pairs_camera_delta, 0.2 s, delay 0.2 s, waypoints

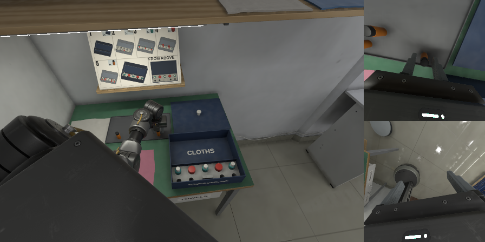R 621 324 277, 0 64 77, 79 47 -39, 110. L -136 57 976, -2 53 85, 100 -7 6, 39. Base. Head 38 50. Camera 830, 0 -64 -77

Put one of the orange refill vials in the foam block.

R: position x=-1 y=+0 z=-1 | L: position x=+0 y=+0 z=+0 rotation rx=+0.1 ry=+0.0 rz=+0.0 grip=-6 | base forward=+0 left=+0 turn_left=+0.0
